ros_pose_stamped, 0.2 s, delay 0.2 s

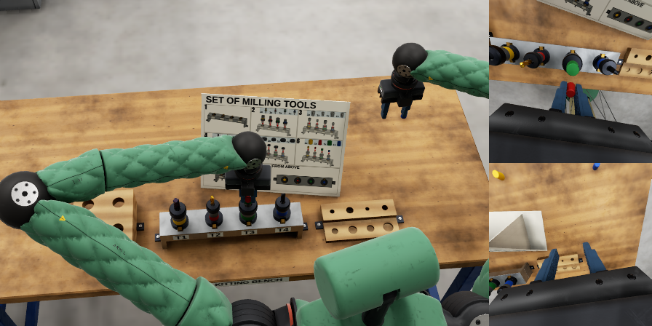R 720 -204 1052, 0 0 -100, 8 -100 0, 47. L 478 218 1030, 1 -1 -100, -9 -100 1, 15. Base. Camera -387 272 2426, 57 -3 -82, -5 -100 0
right_pose: {position: {x: 0.7204, y: -0.2037, z: 1.0521}, orientation: {x: -0.999, y: -0.040, z: -0.002, w: 0.001}}
right_gripper: {position: 0.0471}
left_pose: {position: {x: 0.4782, y: 0.2185, z: 1.0304}, orientation: {x: 0.999, y: -0.043, z: 0.003, w: 0.004}}
left_gripper: {position: 0.0155}
base: {forward: 0.0000, left: 0.0000, turn_left: 0.000}

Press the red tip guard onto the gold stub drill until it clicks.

right_pose: {position: {x: 0.7209, y: -0.2024, z: 1.0518}, orientation: {x: -0.999, y: -0.040, z: -0.002, w: 0.000}}
left_pose: {position: {x: 0.4983, y: 0.3001, z: 1.0453}, orientation: {x: 0.999, y: -0.043, z: 0.002, w: 0.000}}
left_gripper: {position: 0.0008}
